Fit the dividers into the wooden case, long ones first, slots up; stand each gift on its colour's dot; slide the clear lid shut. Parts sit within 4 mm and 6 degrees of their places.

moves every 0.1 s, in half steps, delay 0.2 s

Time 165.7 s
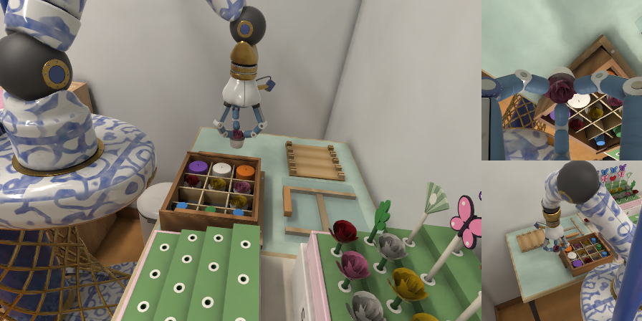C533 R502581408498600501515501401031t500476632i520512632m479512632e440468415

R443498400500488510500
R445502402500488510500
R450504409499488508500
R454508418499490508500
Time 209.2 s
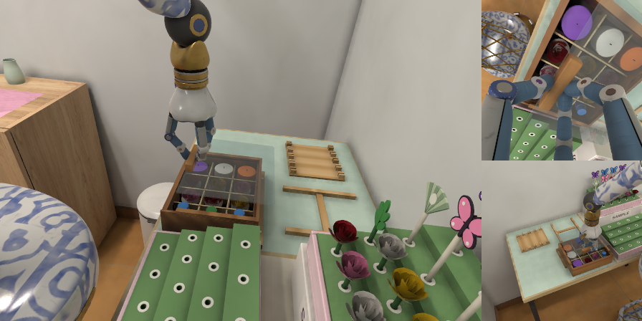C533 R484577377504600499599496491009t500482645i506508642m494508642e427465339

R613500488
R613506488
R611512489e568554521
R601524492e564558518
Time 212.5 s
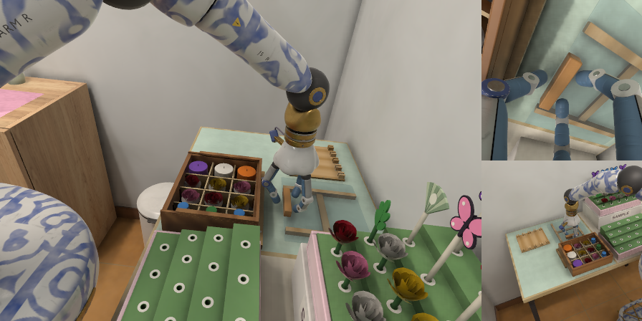C533 R534598372505600499599495491039t500472647i523514646m477514647e464496349

R500466500
R498472500
R500484500
R500494500
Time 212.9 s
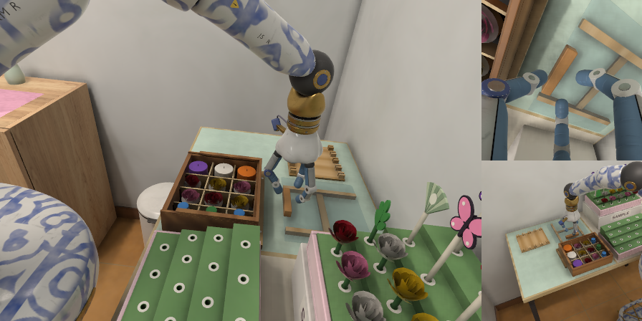C533 R534591372505600499599495491040t500472647i524514646m476514647e462493347

hold
hold
R498470502t500495500i505503500m495503500
R489446506500498500500t500489500i509505500m491505500
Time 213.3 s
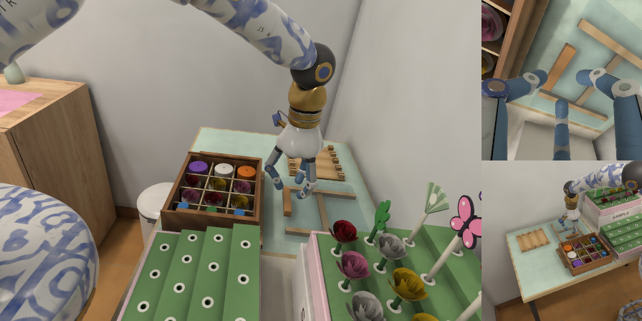C533 R534589372505600499599495491040t500472647i524514647m476514647e462492347

R458446522500486500500t500484500i513508500m486508500
R423464538500472500500t500483500i515509500m485509500
R401482551500464500500t500482500i516509500m484509500
R394494554500462500500t500485500i514508500m486508500
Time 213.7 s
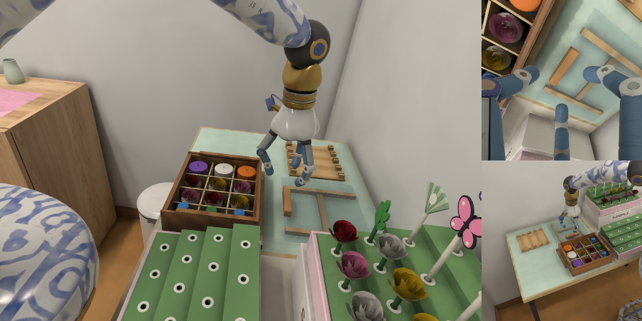C533 R530581374505600500600495495058t500462647i532518647m468519647e458487346

R394498554500462500500e438466508
R396500552500464500500
R398504553500464500500
R405510548500466500500
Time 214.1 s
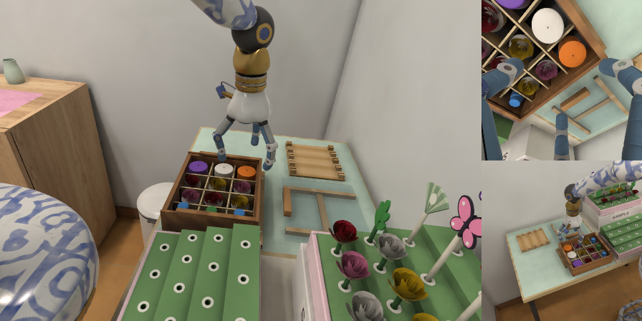C533 R506579386506600502597494525098t500442647i549529647m451529647e444477347

R436526530500478500500
R467536515500490500500
R491528505500496502500
hold
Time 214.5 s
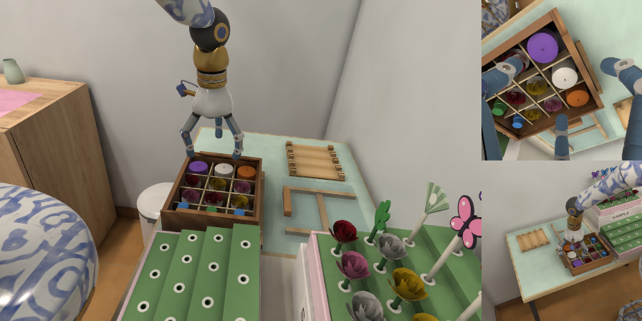C533 R490581394507600503590493543100t500442647i550529647m450529647e436474348

hold
hold
R502512498
R502526498
R502528498
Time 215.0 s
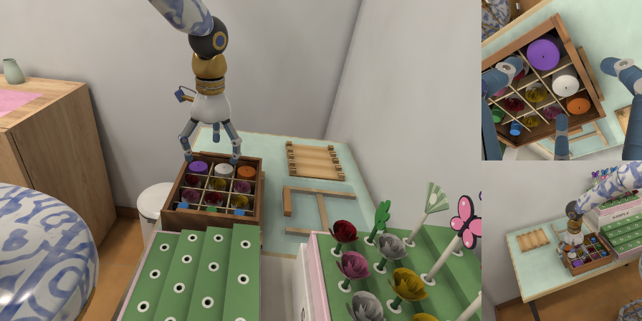C533 R489585395506600503589494545100t500442647i550529647m450529647e436475349

R500522498
R500518498
R500514500
R502506502
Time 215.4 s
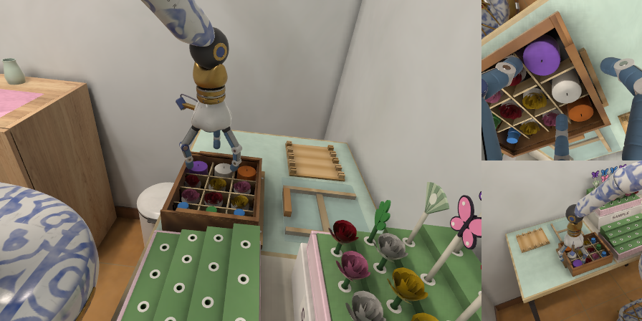C533 R489590395506600503589494545100t500442647i550529647m450529647e438477351

R501500504
R503500505
R503500505
hold
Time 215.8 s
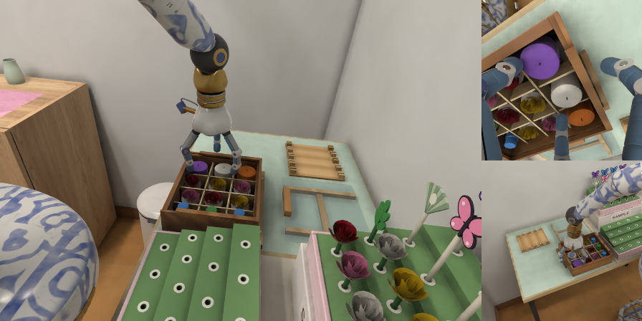C533 R490592395506600503589494545100t500442647i550529647m450529647e439479352

hold
Rt500501499
hold
hold
R502500500
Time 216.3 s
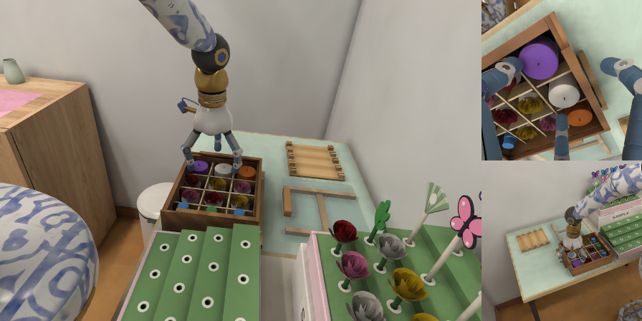C533 R490592396506600503589494545100t500441647i550529647m450529647e439479352

R504500503
hold
hold
Rt500500501
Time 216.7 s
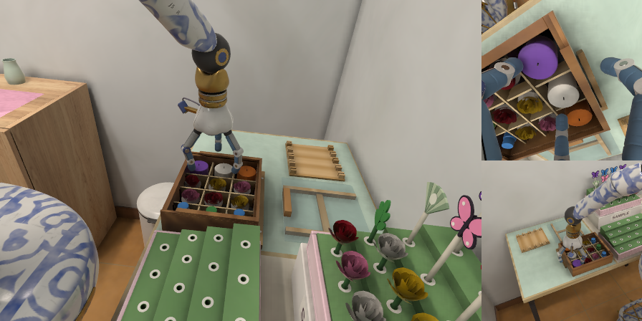C533 R491592396506600503589494545100t500442646i550529647m450529647e439479352

hold
hold
hold
R502500502
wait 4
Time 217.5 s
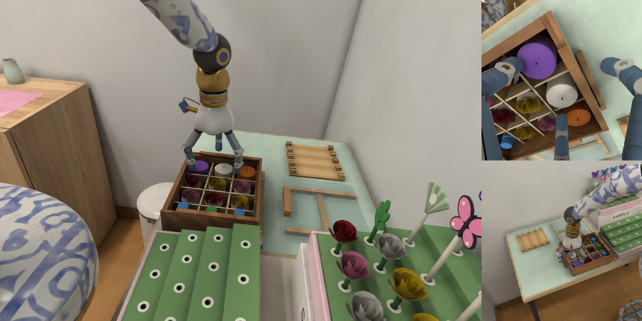C533 R491592396505600503589494545100t500442647i550529647m450529647e440480352

R502500502
hold
hold
Rt500501499
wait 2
R500486498
R498474498
R498468498
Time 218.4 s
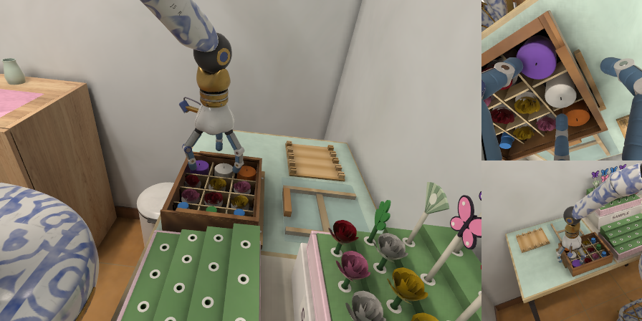C533 R491592397506600503589494545100t500442646i550529647m450529647e440480353

R498472500t500500501
R500482500
hold
hold
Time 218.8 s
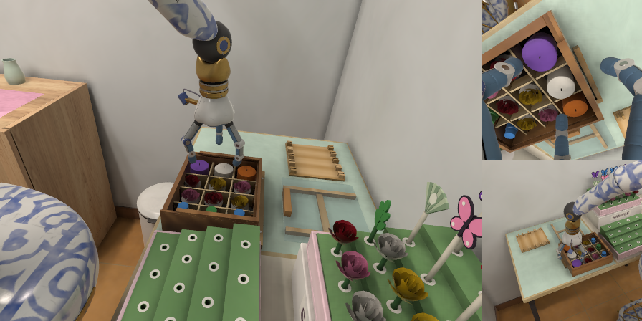C533 R491586396506600503589494545100t500442646i550529647m450529647e438477350

hold
R499492492500524502500t500494500i505503500m495503500
R500486486499550504500t500488500i510506500m490506500
R501488482499566504500t500487500i514508500m486508500
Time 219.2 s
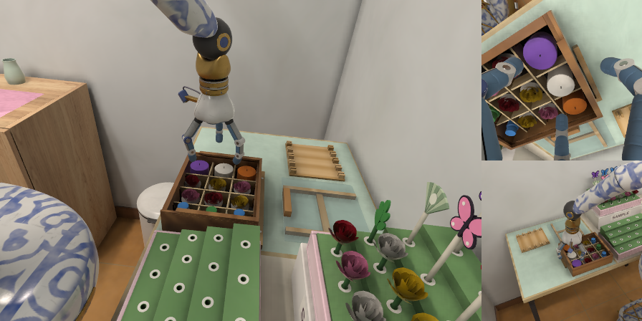C533 R491586396506600503590494543100t500442647i550529647m450529647e438477350

R501492478499572504500t500482500i516509500m485509500e482502509
R500494478499576504500i512507500m488507500
R500494478497576504500
R501496478495576503500t500497500i502501500m498501500
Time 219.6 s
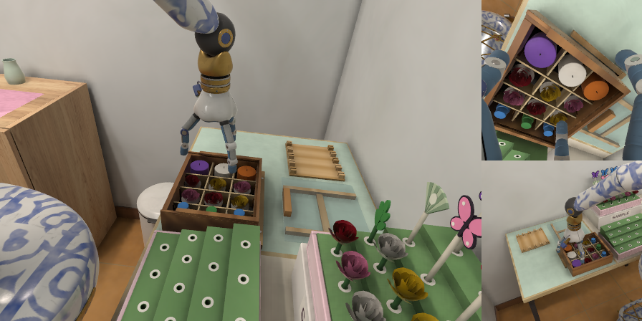C533 R491583392503600501600497496139t500423647i567539647m433539647e435476351

R501498478495576503500
R501498478496576501500
R500498476496576501500
R500500478496576501500
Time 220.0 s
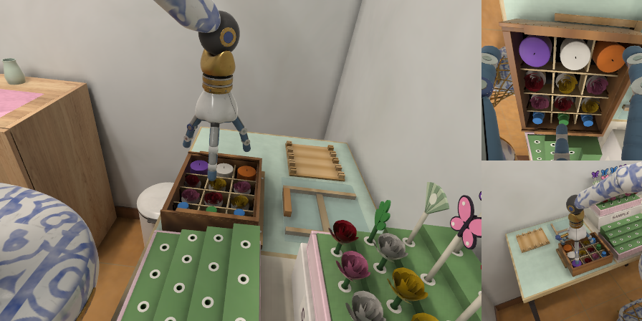C533 R491583387500600497582498443142t500418647i571541647m429541647e432477353

R501500478494576501500
R501498478492576499500e487512520
R500498478492576499500e485514520
R500498478492576499500e487514518
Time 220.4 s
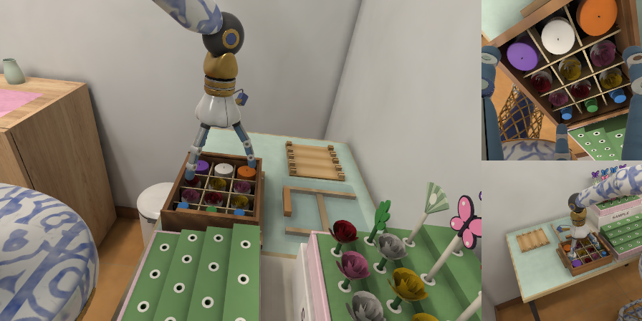C533 R491583383497600495545497411142t500418647i571541647m429541647e430478355

R501500478492576499500
R501500478490574498500
R501500478490574496500
R501500480490566496500
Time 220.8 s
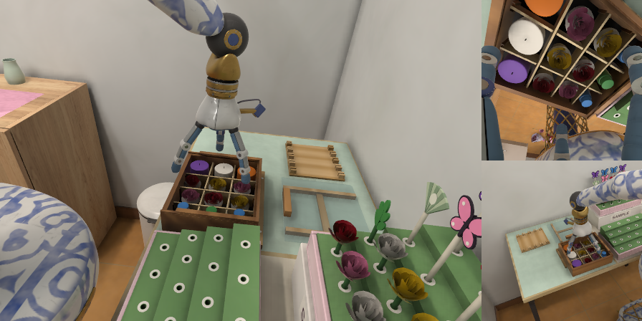C533 R491582378494599491484491402142t500418647i571541647m429541647e428481359

R499500484492552497500
R500500490496530499500
hold
hold
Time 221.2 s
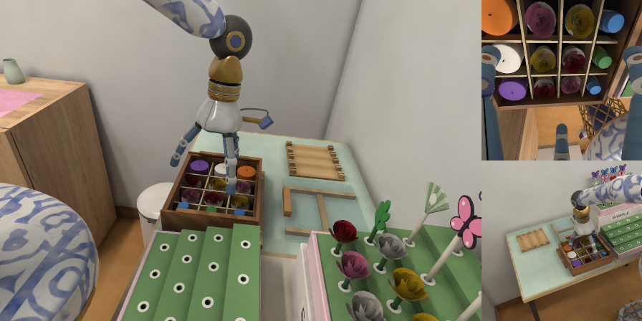C533 R491582374492599489444486418142t500418647i571541647m429541647e426484362

hold
R500514502
R500528502
R500532502
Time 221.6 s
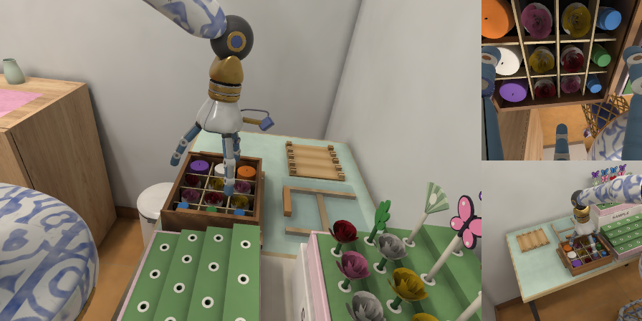C533 R491582374491599489443486419142t500418647i571541647m429541647e427484362

R498528500
R498520502
R500514500
R498508500
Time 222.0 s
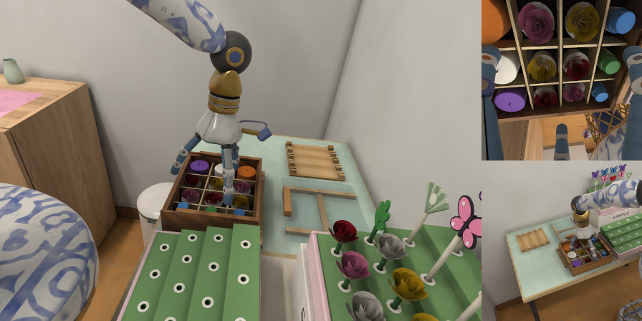C533 R490589374491599489443485419142t500418647i571541647m429541647e428487364

R496502501
R493498503
R493498503
R496500501t500501500
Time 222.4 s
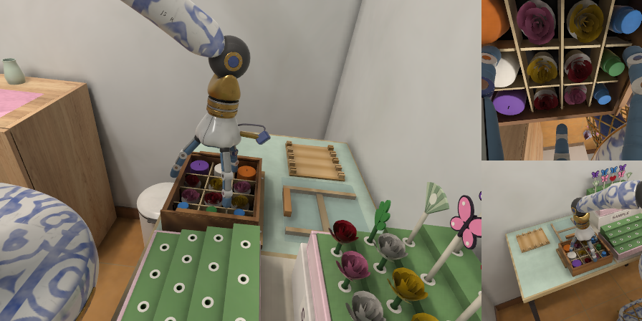C533 R490590374491599489443486419142t500418647i571541647m429541647e428487364

R498500500t500501499
hold
hold
R500486498
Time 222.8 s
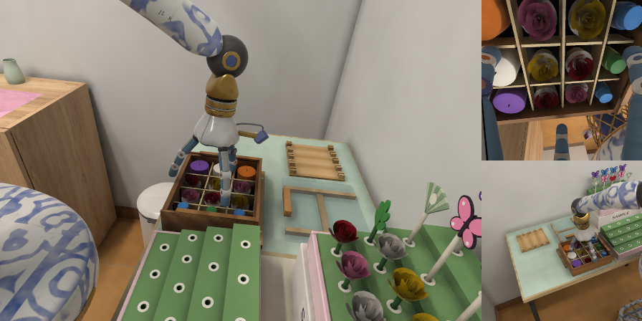C533 R489590375491599489443486419142t500418647i571541647m429541647e427487364

R502474498
R502468498
R502472500
R500482500
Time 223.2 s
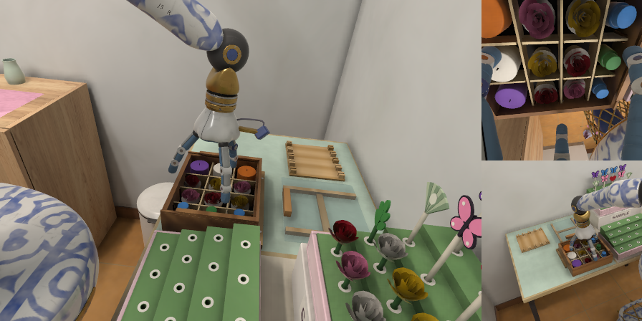C533 R489587374491599489443486419142t500419646i571541647m429541647e427486363

hold
hold
hold
R494500497500480498500t500506501i495497500m505497500e488496500
R487500494502458498500t500512501i490494500m510494500
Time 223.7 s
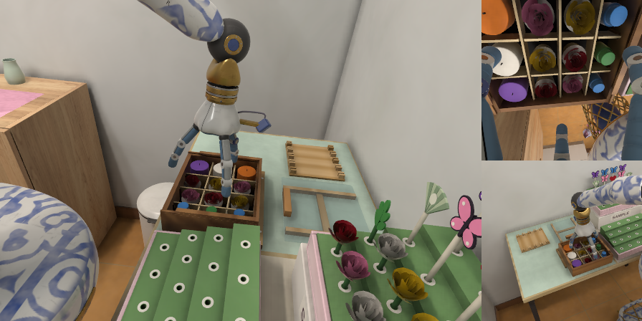C533 R490584374491599489443486419142t500419646i571541647m429541647e426484362

R481498491502444498500t500512500
R482500489500438498500t500509499i491495499m508495499
R479500491500436498500t500505499i491495499m508495499
R479500491498436500500t500504500i491495500m509495500
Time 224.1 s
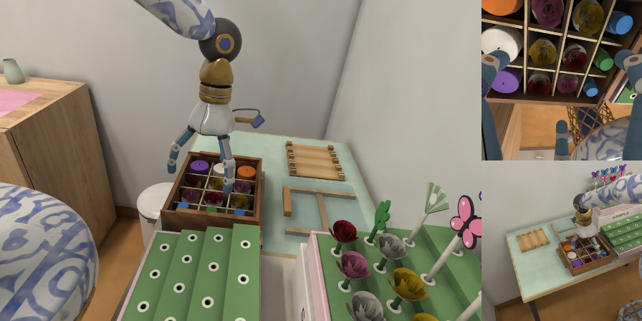C533 R487584373495599488465487407127t500429647i562536647m438536647e424481360

R480500489498436500500t500505500i496498500m504498500
R481500491496436499500t500506500i496498500m504498500
R483498491496446499500t500498500i496497500m504498500
R487498494498458500500t500506501i484491500m516491500
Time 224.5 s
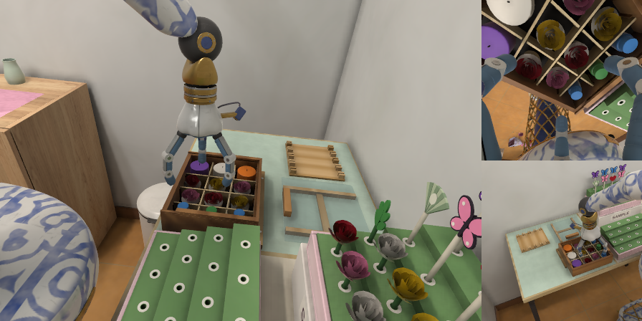C533 R484584371502599487511487401108t500436647i553531647m447531647e421475355

R492500497498476502500t500501500i499499500m501499500
Ri501500500m500499500
Rt500501500i507504500m494503500
Rt500502500
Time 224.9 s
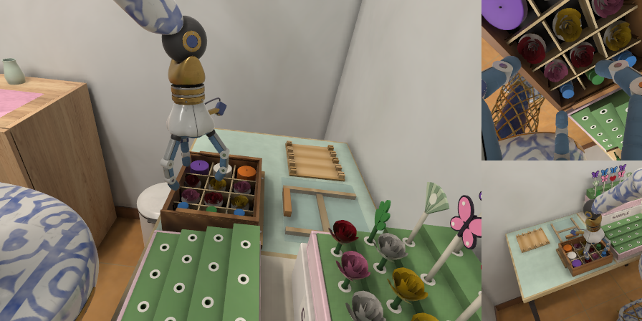C533 R481584370506599487540485410093t500440647i544526647m455526647e419472351

hold
hold
R500512498
R501524496
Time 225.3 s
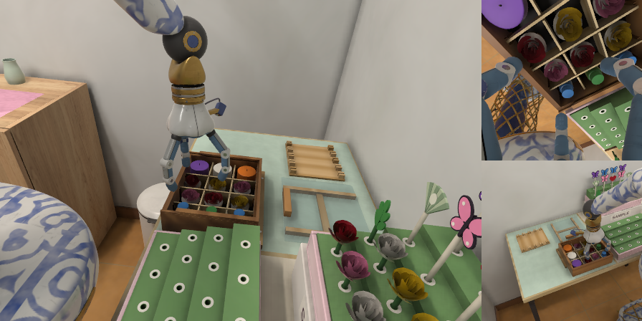C533 R481584370506599486541485410099t500442647i550529647m451528647e419472352

R501528496
R500522498
R498516500
R500512500
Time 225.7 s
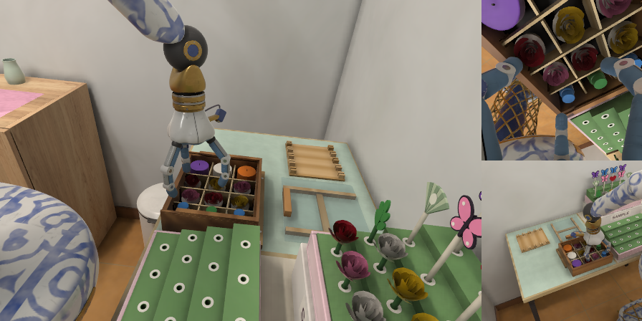C533 R481588369506599486541484410099t500442647i550529647m450528647e420474353

R502506498
R504502499
R504500499
R504500499
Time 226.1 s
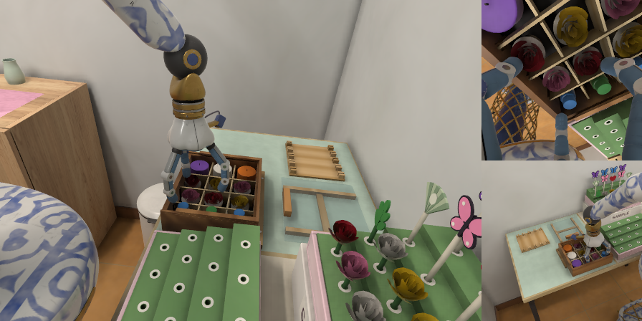C533 R481591369506599486541484410099t500442647i550529647m450528647e421475355

hold
hold
hold
R502498498
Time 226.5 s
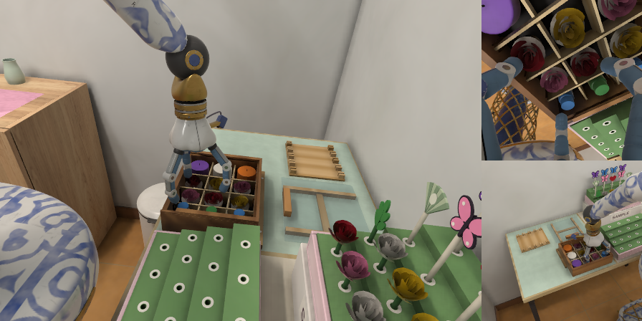C533 R482591369506599486541485410099t500442647i550529647m450528647e422475355

hold
hold
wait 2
R500488500
R498474500
